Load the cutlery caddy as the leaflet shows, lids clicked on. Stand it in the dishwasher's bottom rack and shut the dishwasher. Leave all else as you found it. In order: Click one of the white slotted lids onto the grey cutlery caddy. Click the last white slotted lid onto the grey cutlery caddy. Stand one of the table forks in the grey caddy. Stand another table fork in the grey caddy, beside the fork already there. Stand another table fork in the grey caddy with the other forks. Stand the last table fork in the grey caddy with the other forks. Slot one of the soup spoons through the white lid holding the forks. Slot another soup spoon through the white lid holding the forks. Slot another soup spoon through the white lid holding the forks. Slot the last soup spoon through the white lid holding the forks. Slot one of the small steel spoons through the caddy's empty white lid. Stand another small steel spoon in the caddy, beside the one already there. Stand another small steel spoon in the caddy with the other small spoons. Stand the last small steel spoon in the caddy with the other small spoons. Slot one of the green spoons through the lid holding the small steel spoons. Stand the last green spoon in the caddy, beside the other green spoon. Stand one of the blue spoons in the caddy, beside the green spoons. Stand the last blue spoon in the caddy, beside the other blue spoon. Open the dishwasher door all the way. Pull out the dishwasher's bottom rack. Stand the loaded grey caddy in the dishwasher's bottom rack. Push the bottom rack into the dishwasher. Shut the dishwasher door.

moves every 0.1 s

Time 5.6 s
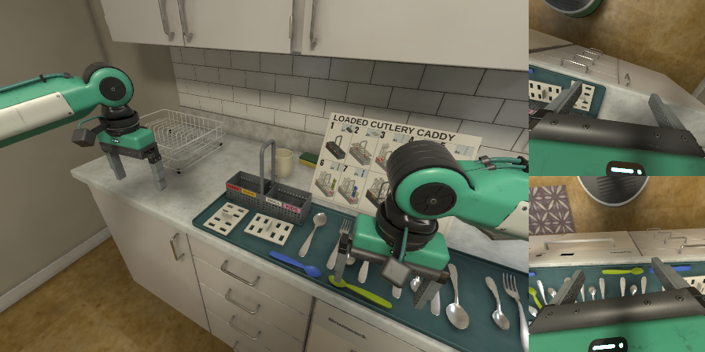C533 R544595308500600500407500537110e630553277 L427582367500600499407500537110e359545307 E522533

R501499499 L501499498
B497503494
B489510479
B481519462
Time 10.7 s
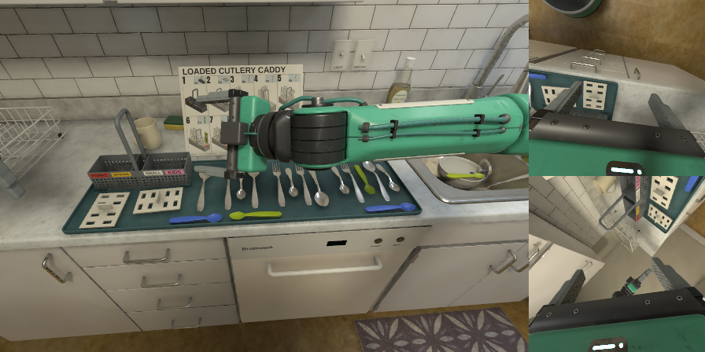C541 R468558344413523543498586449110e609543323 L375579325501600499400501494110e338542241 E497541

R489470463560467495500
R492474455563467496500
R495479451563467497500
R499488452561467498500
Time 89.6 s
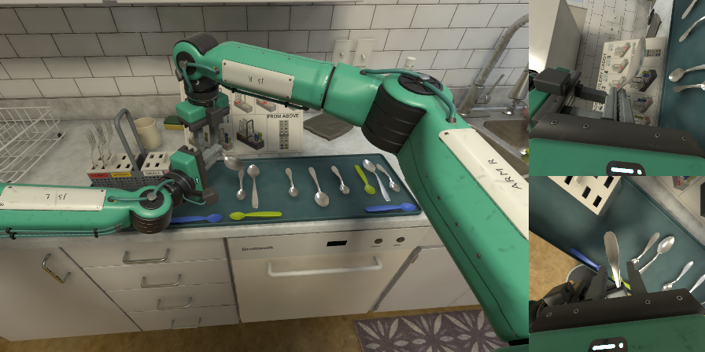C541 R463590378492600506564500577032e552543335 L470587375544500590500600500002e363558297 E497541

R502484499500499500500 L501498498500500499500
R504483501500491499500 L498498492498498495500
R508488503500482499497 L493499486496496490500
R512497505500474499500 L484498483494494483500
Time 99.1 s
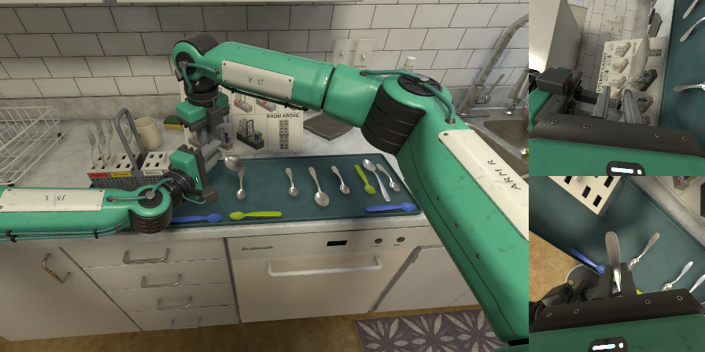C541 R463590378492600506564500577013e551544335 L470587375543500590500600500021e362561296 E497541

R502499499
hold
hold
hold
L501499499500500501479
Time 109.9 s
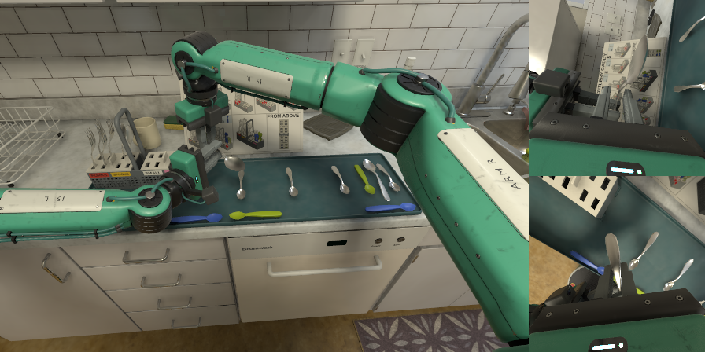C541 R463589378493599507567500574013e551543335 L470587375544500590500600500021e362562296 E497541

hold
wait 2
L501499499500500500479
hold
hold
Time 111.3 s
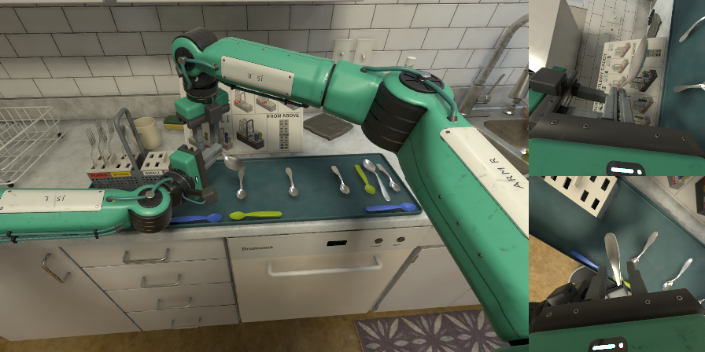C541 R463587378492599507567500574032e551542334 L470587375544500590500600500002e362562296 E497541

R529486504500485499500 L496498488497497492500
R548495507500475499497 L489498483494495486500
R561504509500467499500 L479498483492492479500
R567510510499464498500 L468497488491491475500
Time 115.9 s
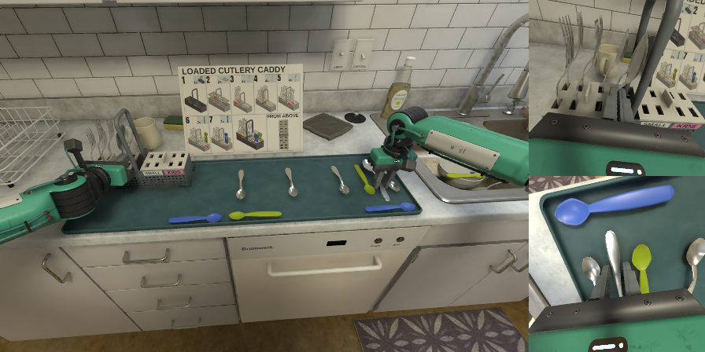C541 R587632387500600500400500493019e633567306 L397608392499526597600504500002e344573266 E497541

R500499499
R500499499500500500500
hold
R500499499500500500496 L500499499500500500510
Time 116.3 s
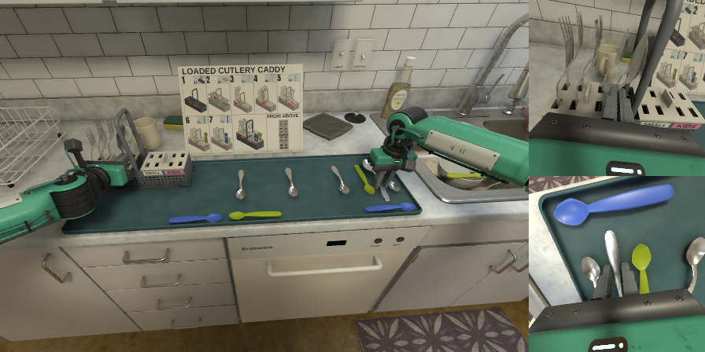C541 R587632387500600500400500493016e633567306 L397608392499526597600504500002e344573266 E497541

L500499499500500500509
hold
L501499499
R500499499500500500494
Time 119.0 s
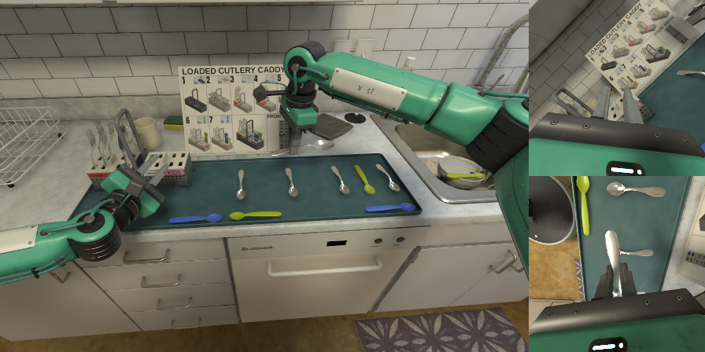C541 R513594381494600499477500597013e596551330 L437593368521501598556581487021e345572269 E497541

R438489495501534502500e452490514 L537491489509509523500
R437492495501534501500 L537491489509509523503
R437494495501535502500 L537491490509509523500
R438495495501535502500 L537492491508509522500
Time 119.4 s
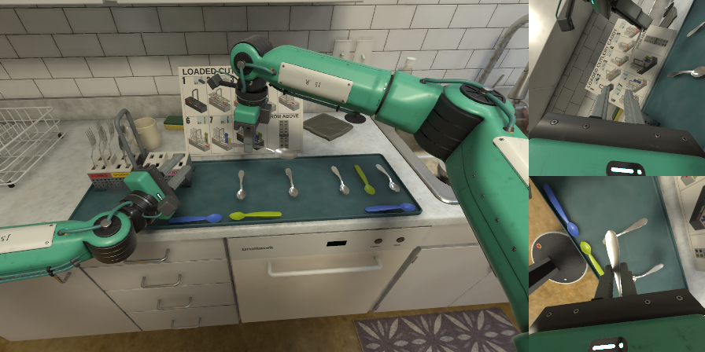C541 R485591379493600503528500596013e575547335 L452589364534498594524597493024e349570277 E497541

R440495495501534502500 L534493494507508520500
R446495495501531502500 L531493499506507517500
R460497496501523502500 L526495506504505512500
R476498497501515501500 L522497513503503508497e516491523
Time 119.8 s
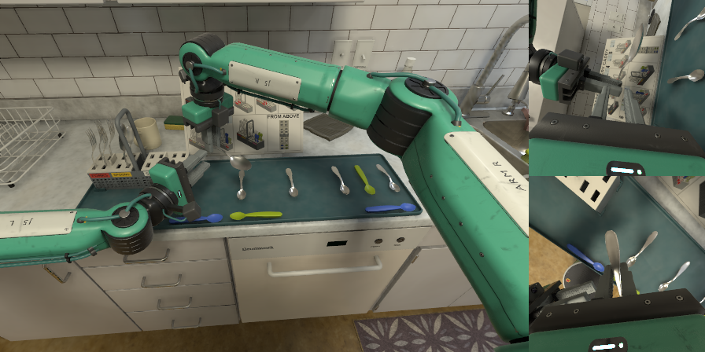C541 R465590378492600506563500578013e555545336 L465587366543500590502600500024e355566287 E497541

R491498499 L518499518e517489523
R499498499500502500500 L515498521e515485521
L510499517e512491515
L507498511
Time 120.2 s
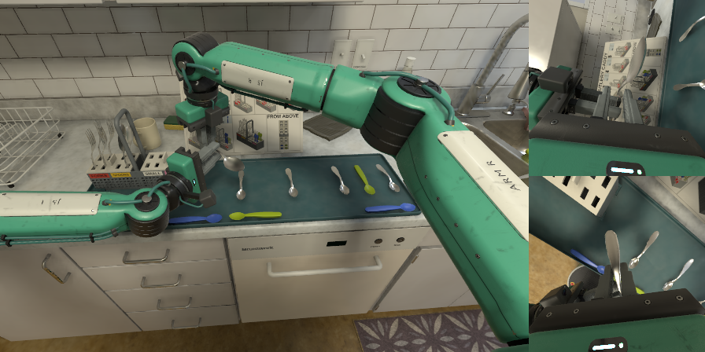C541 R463590378493600506566500575013e551544335 L469587373543500590500600500021e361561295 E497541

L504500505
hold
L501499499
hold
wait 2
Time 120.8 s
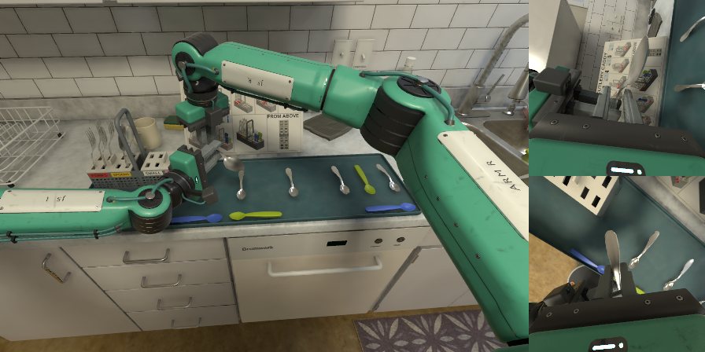C541 R463590378493600507566500575013e551544335 L470587375543500590500600500021e362561296 E497541

R502499499
R503499499 L502499499
hold
hold
hold
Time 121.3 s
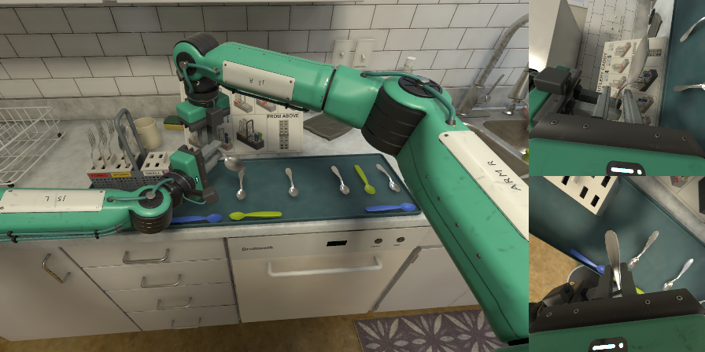C541 R463590378493600506566500575013e552545335 L470587375543500590500600500021e362561296 E497541

L501499498500500500479
hold
hold
hold
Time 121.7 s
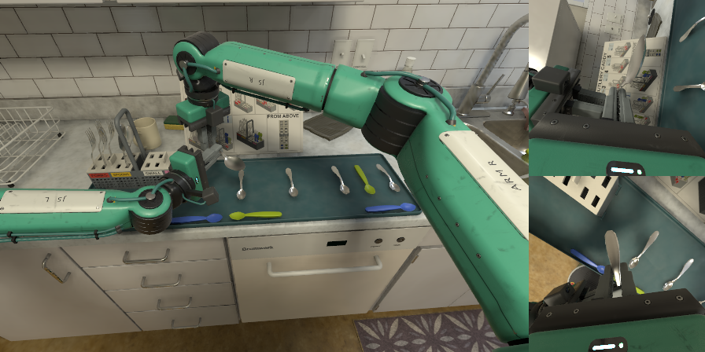C541 R463589378492599506566500575013e552544335 L470587375543500590501600500002e362561296 E497541

R502500499500500500519
hold
R501500498
hold
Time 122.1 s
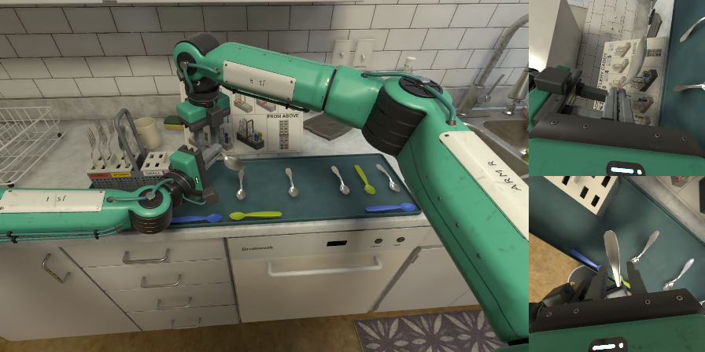C541 R463590377492600506566500575032e552545335 L470587375543500590500600500002e362561296 E497541

R501497499
R501490499
R503483501500501500500 L501499498
R512485513499508500497 L498499492498498496500
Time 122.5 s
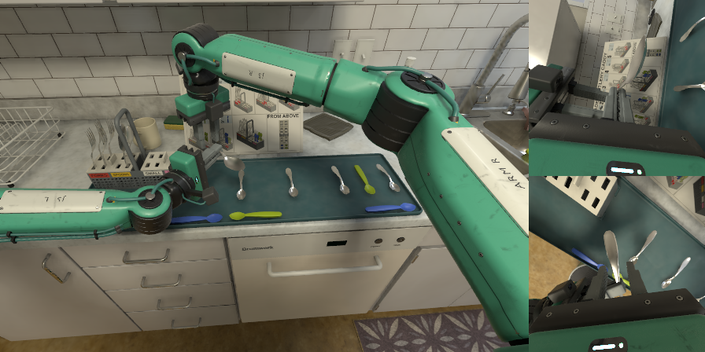C541 R464585379493600506567500574032e552543335 L470587374543500590501600500002e362561296 E497541

R522493526499517499500 L493499486497495490500
R530507535498524498496 L482498484495492483500
R532522536497527498500 L470496485493490477500
R526538525497528498500 L458495491492489475500
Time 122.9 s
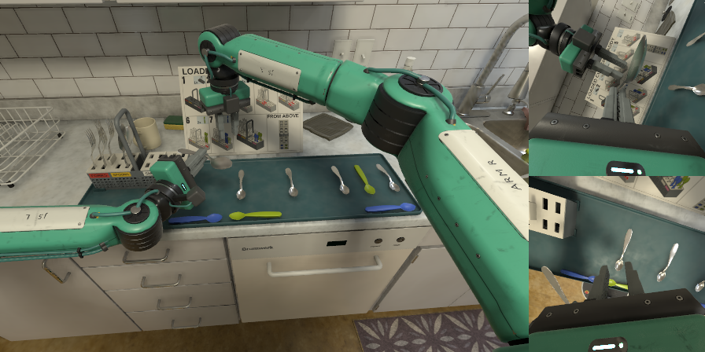C541 R476591393497600504589501546026e552544335 L460586368531498595529596493002e357567290 E497541

R518549510498526499500 L451494498492488475500
R511556498498524499500 L448494502492488476500e480500469
R508556493498521499500 L449494503492488476500
R505543493498515499500 L449494503492489475500
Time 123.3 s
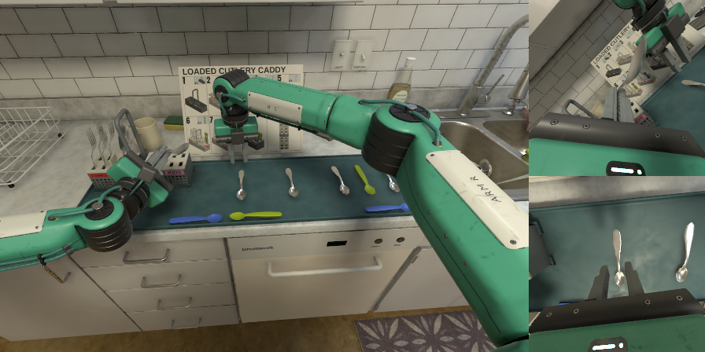C541 R480615393500600501599500514026e555556336 L438585369514502599562578490002e348568276 E497541

R504526495499510500500 L448496503492489475500
R502512496 L448496503492488475500
L450496504492488476500
R501499499500500500500 L452496511492488477500
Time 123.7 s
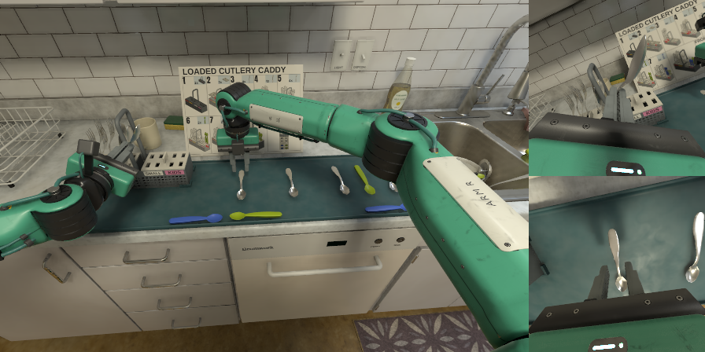C541 R481620392500600500600500507026e556560337 L415583371499511599588548496002e342567263 E497541

L456497518493489478500
L460499528493490479500
L465500534494491480500
L473502535495493484500e506496517
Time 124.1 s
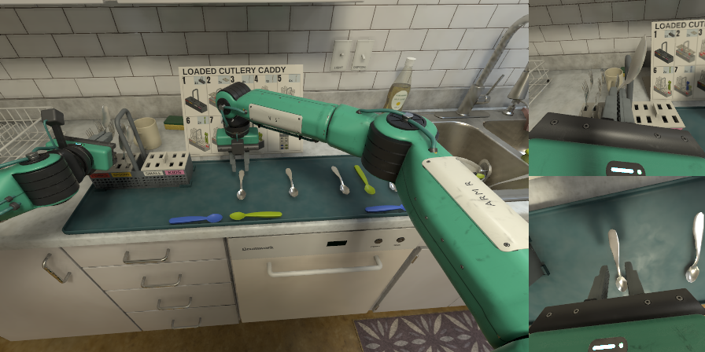C541 R480620392500600500600500507026e556560337 L398584384489522597598519506002e342565261 E497541

L480505531497495490500
L488509521498497495500
L494514509
L498515502
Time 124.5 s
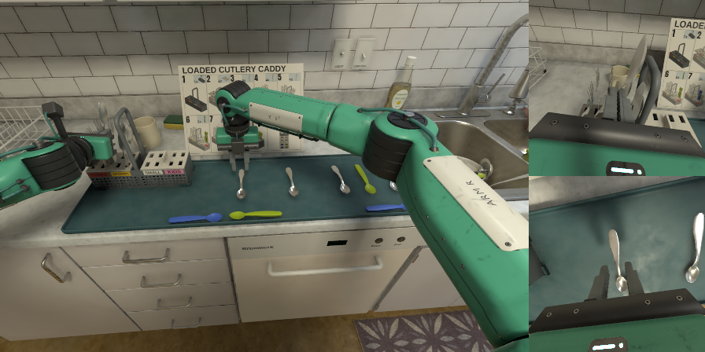C541 R480619392500600500600500507026e556559336 L393588392488526596599512510002e343565265 E497541

L500513499
L501509499
L501506499
hold
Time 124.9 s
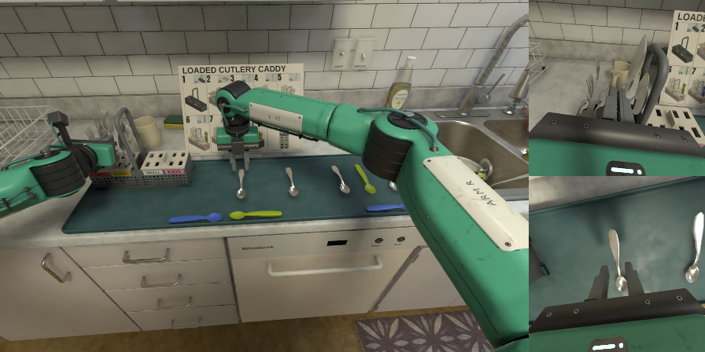C541 R480619392500600500600500507026e556559336 L392592392488526596599513509002e343566265 E497541

L501500499
hold
hold
R501503499 L501503499
R501508500 L501508499500500499500
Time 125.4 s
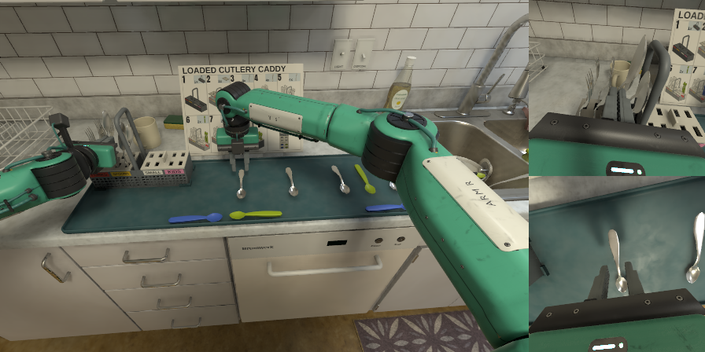C541 R480620392500600500600500507026e556559337 L392594392488526596599512509002e343567265 E497541

R501514501500501500500 L500515499
R500518502 L499520499501500499500
R500519501 L499522498501500498500
R501518500 L500521498501500498500
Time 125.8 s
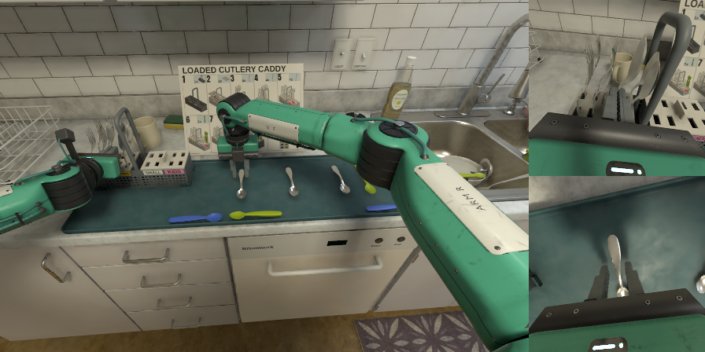C541 R480628393500600500600500506026e554563336 L392603392488525596599510510002e344570265 E497541

R501514499 L501516499501500499500
R501509498 L502510499501500499500
R501503498 L501504499
hold
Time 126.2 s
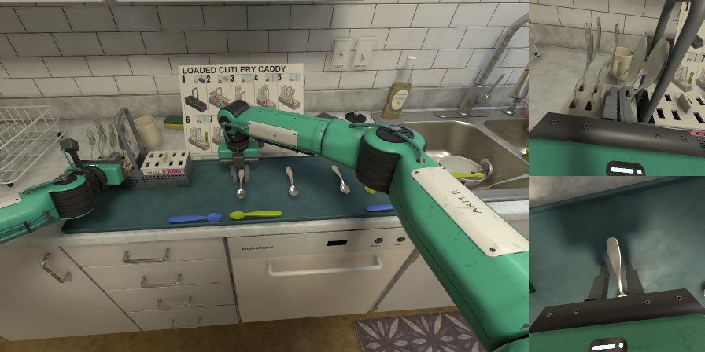C541 R480631393500600500600500506026e554566336 L391607392489524596599508510002e344573265 E497541

hold
R501499499500500500490
hold
hold
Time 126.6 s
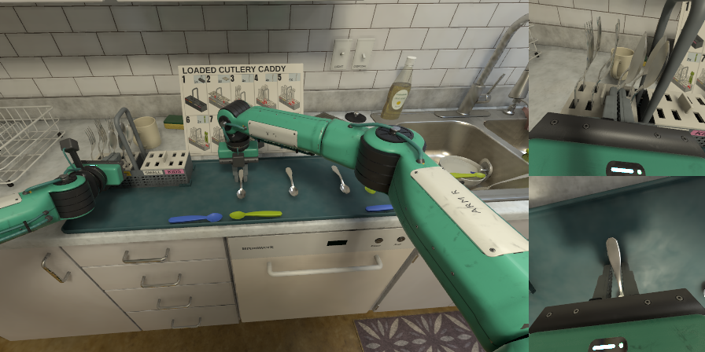C541 R480631393500600500600500506016e554566336 L391607392489525596599508510002e344573265 E497541

hold
R501499499500500501496 L502499499500500500512
hold
R501499499500500500494 L503498499
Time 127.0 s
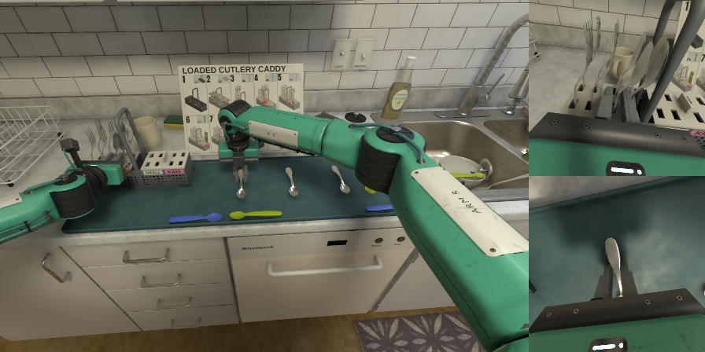C541 R480631393500600500600500506013e554566336 L392607392489525596599508510014e344573266 E497541

L503498499
L504498499
R502499498501500500504 L503498499
R502499498501500500490
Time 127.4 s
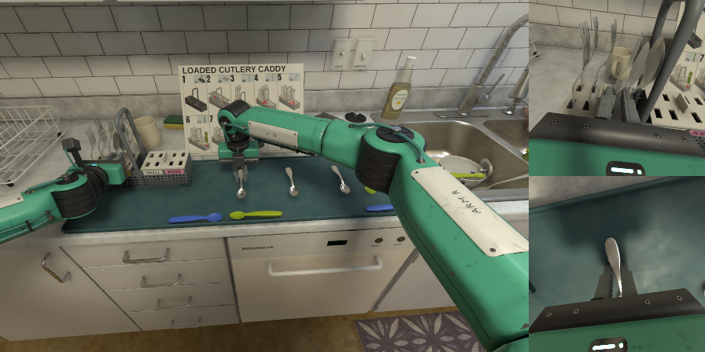C541 R480631393500600500600500506013e554566336 L393607392489525596599508510014e344573266 E497541

R501499499
hold
hold
hold
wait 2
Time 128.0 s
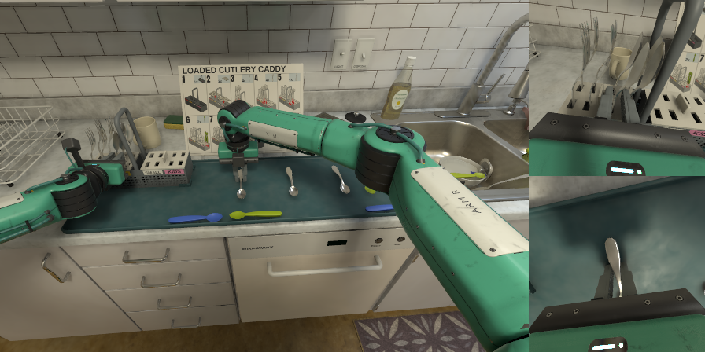C541 R480631393500600500600500507013e554566336 L392607392489525596599508510014e344573266 E497541

R501491499 L502497493
R501482498 L503494486
R498468496500497500500 L504488471
R494456494500492500500 L508484461501501503500
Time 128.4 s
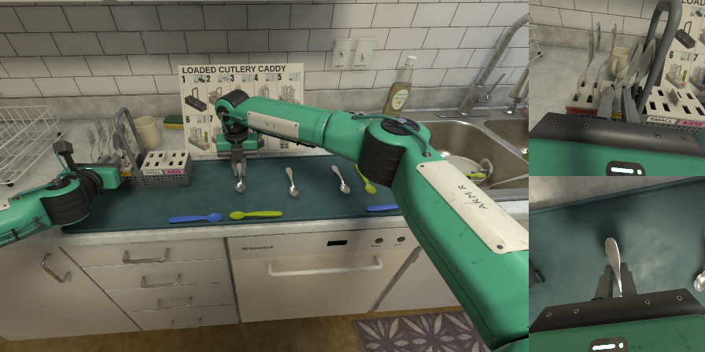C541 R479622392500600500600500510013e554562336 L394604383489525596599509510014e342571261 E497541

R487445491500486500500 L520484464503505510500
R481439489500481500500 L533485475506508518503
R477441488499477500500 L541487485508510524500e503500511
R476448487499475500500 L545488489509511526500
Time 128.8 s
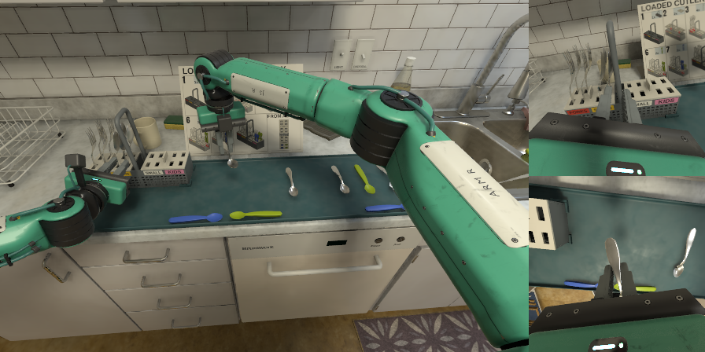C541 R470598389500600500592500538013e548550336 L407598374495514599593536500017e342571259 E497541

R473461484500471500500 L546488490509512527500
R471474483500470500500 L547489489509512527503
R477486486500476500500 L546488489509512527500
R486493491500485500500 L546489489509512527500
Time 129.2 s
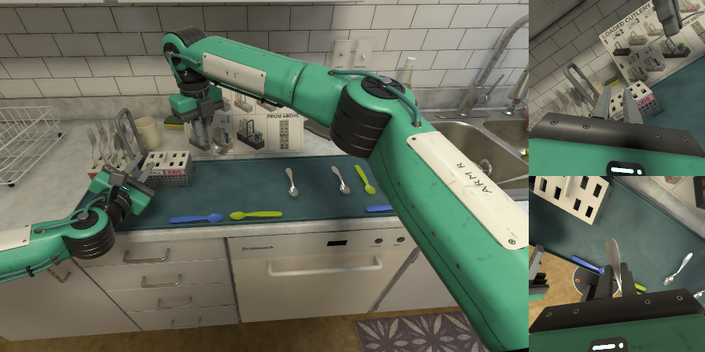C541 R460589383500600500571500570013e539544333 L427594370510502599571570491020e345572267 E497541

R495497496500493501500 L548489489509512527500
R500499498500498501500 L548490489508512527504
L548489489508512527500e510491523
L546490489509512527500e512489524
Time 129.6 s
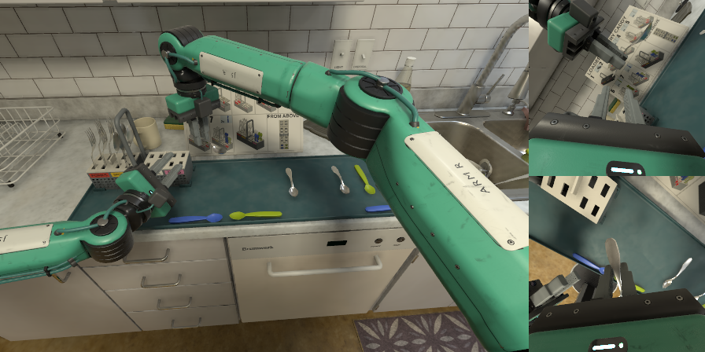C541 R459588382500600500569500573013e537544332 L444591367525498597541591491024e348571275 E497541

L544491490509512525500e512489523
L542493493508511523500
L537494500506508519500
L531495508504506514500
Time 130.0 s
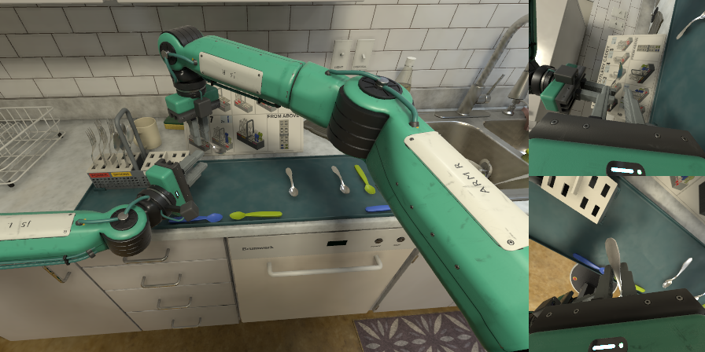C541 R458588382500600500569500573013e537544333 L462588365540498591507600499024e354566286 E497541

L524497517502504508500
L518498523e518489523
L513499521e517485521
L510498515e513489515
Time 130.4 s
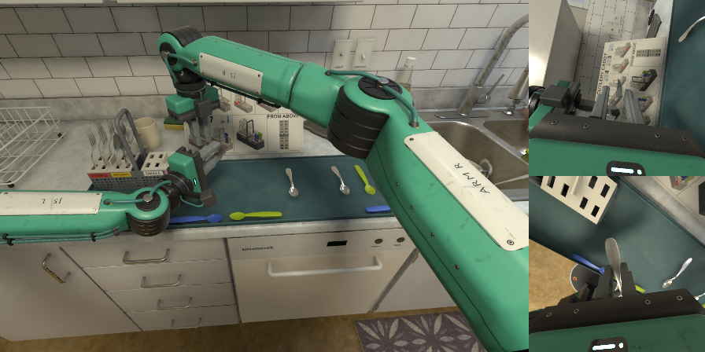C541 R458589382500600500569500573013e537544332 L470587374544500590500600500024e361561295 E497541

L505499507
hold
hold
hold
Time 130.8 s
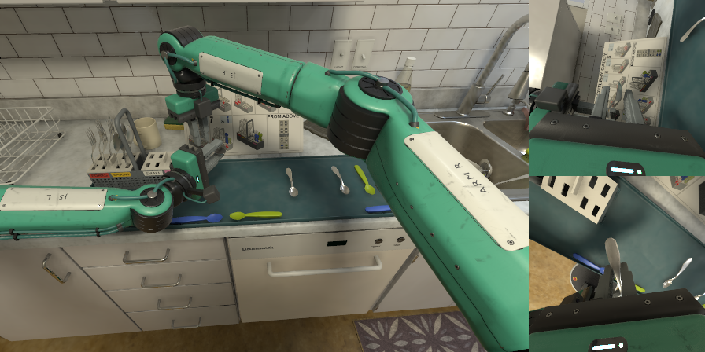C541 R458589382500600500569500573013e537544332 L471587375544500590500600500024e363560297 E497541

L502499499500500500476
hold
hold
hold
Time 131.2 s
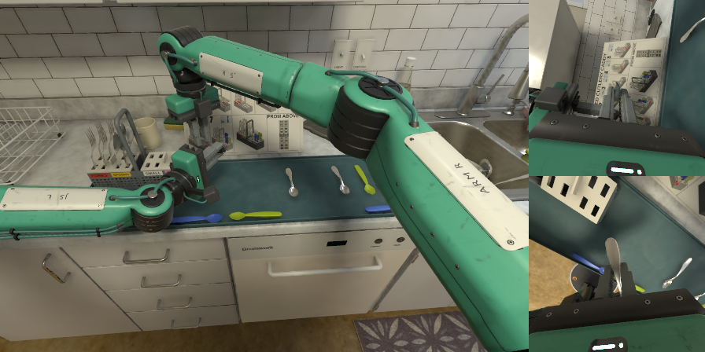C541 R458589382500600500569500573013e537544332 L471587375544500590500600500009e363560297 E497541

R501499498500500500519
hold
R501499499
hold
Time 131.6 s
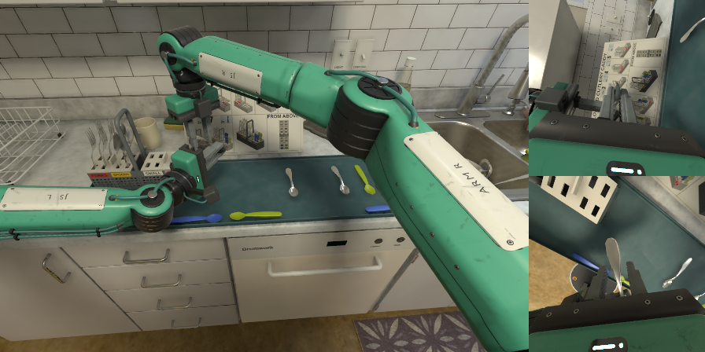C541 R458589382500600500569500573032e537544332 L471587375544500590500600500009e363560297 E497541

R501497499
R502491498
R504485499 L500499498500499500500
R514485504500504500500 L497499491498497495500
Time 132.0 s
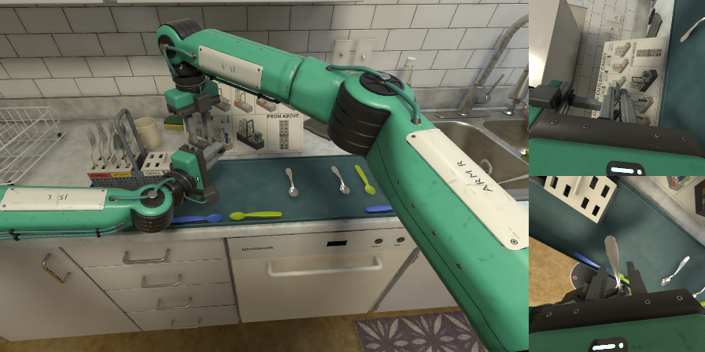C541 R459585383500600500569500572032e537542332 L470587375543500590501600500009e363560297 E497541

R526490510500509500497 L493498484497494489500
R540503517500514500500 L485496484495491482500
R550515521500517500500 L478494488493488477500
R553523520500518500497 L473492497492487475500
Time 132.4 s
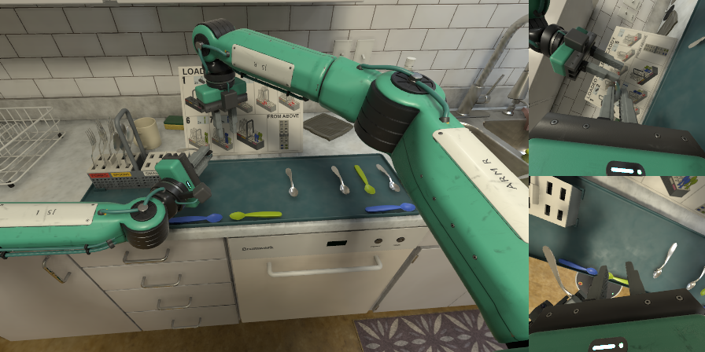C541 R474587389500600500581500559029e549543335 L464586370531498595525597494009e360566293 E497541

R553525517500519500500 L471490504492486475500
R551529512500518500500 L470490507492486475500
R550532507500517500500 L470490507492486474500
R549536502500517500500 L470491507492486474500
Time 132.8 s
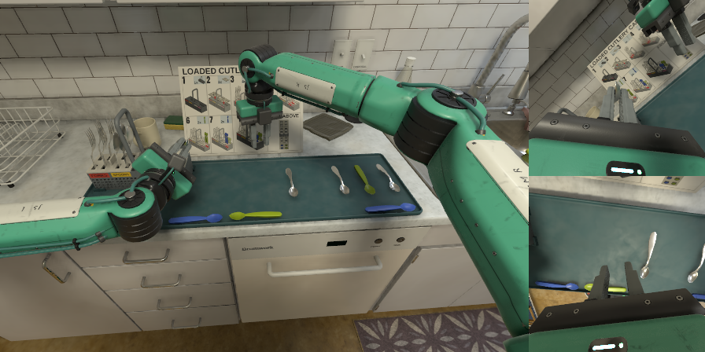C541 R498601395500600500595500532026e567550336 L449582373509503600565576492009e357570290 E497541

R548537499501516500500 L470491507492487475500e497499495
R545537498500515500500 L471492510493487476500
R540533497500513500500 L471492515493487477500
R530524498500510500500 L471495523493488478500
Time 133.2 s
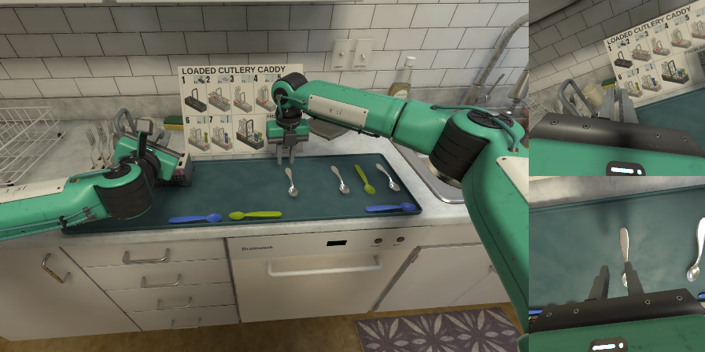C541 R516616395500600500599500511026e584557334 L436579379492514599588547500009e355569287 E497541

R519515498500506500500 L471497531494489480500
R509506499500503500500 L471499539494491482500
L472500544495492485500
L479502542497494489500
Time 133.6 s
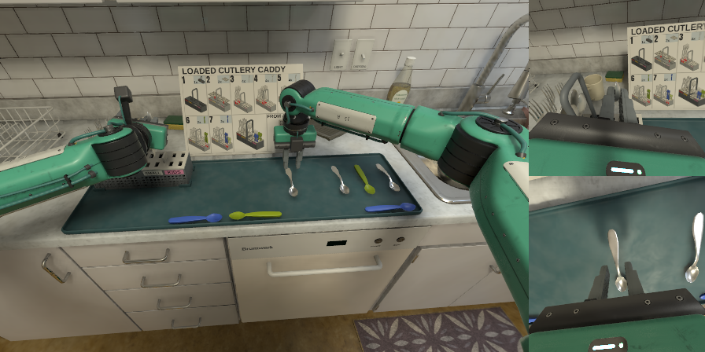C541 R519619395500600500600500507026e589559333 L423579396484525595597524510009e356569289 E497541

L487504537498496493500
L494509525
L499513514500500499500
R500499498 L501514505
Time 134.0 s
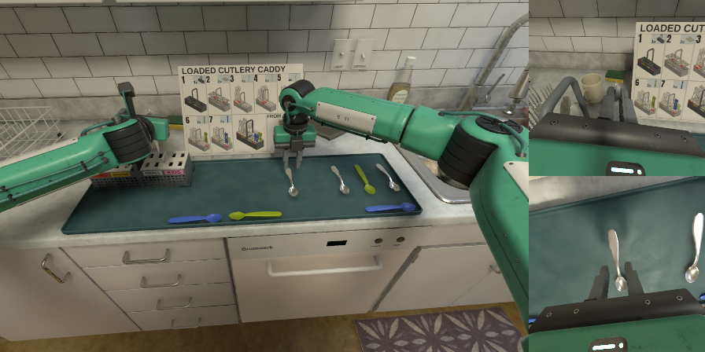C541 R519619395500600500600500507026e589559333 L421584406483527595597519513009e360571292 E497541

L501513500
L502511499
L502507499
L501503499
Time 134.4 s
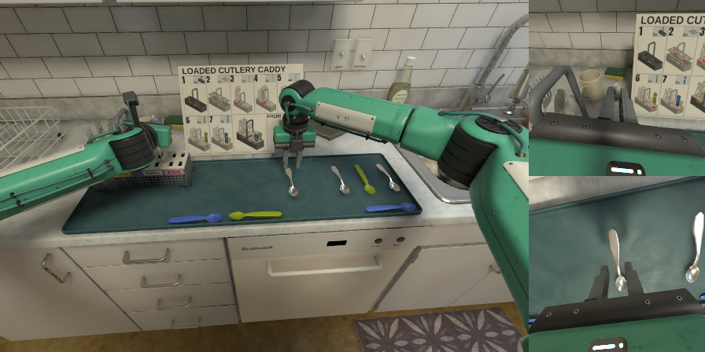C541 R519619395500600500600500507026e589559333 L421589406483527595597519512009e360574293 E497541

hold
R501499499
hold
R501500499 L501499499
R501503499 L501503499
R500508500 L501509499e502501502
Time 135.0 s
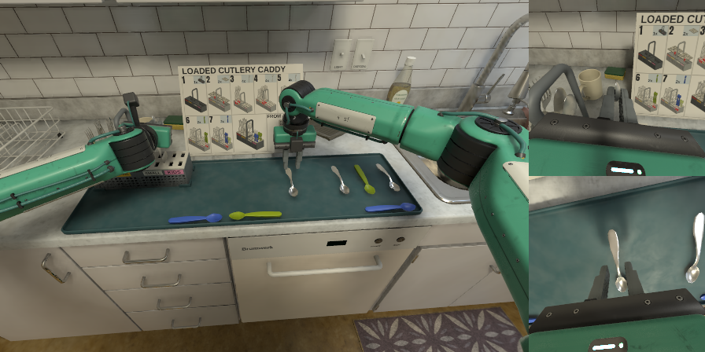C541 R519620395500600500600500507026e589560333 L421589406483527595597519512009e360574293 E497541

R499514501 L501516499500500501500
R499518502 L502520499
R500519501 L503523499499500502500
R500518500 L503521500498500502500
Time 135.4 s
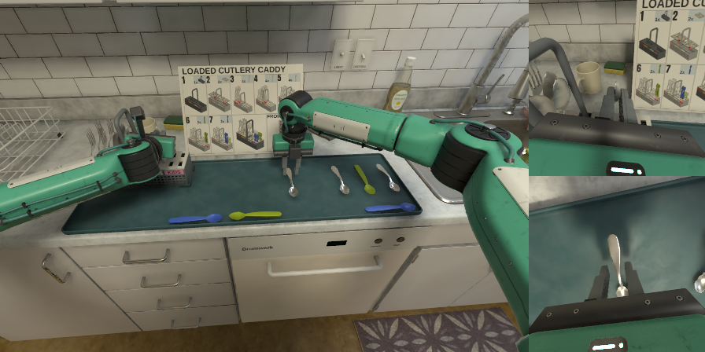C541 R518627396500600500600500507026e587563333 L421598406482527595597521512009e361577293 E497541

R501513499 L503516499498500502500
R501508498 L502510499
R501504498 L501505499499500501500
hold
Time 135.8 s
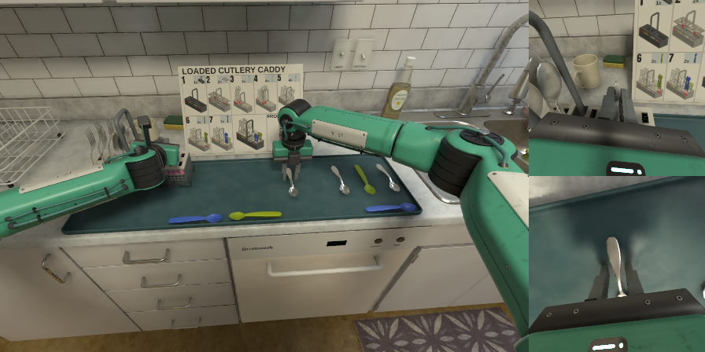C541 R518632396500600500600500507026e587566333 L422603406482529594597523512009e362579293 E497541

hold
R500499499500501500491
hold
R501499499500500500500
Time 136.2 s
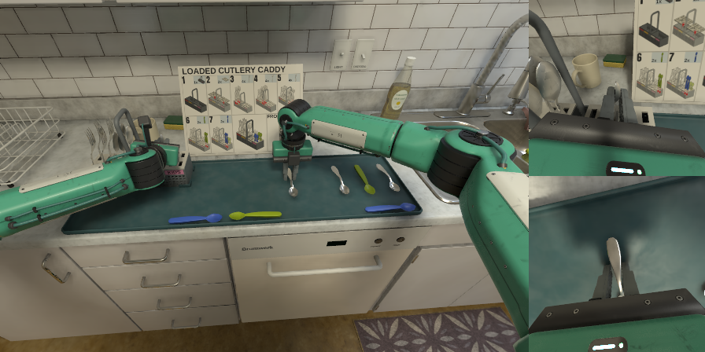C541 R518632396500600500600500506017e587566333 L422604406482529594597523512009e362579293 E497541

hold
R501499499500500500496 L501499499500500500510
hold
R500499498500500500494 L502499499
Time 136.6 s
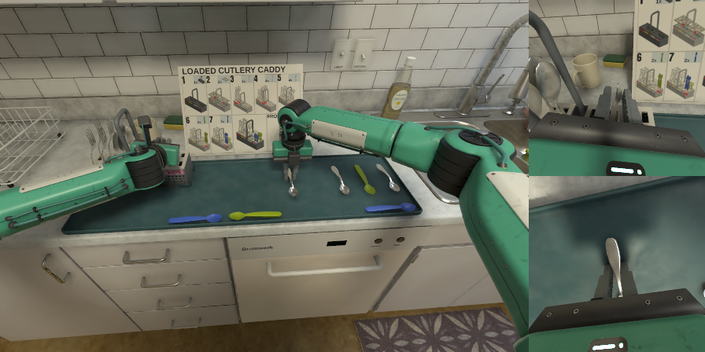C541 R518632396500600500600500507014e587566333 L422604406482529594597523512019e362579294 E497541

L503499499
hold
R501498499500500500504
R501498499500500500490
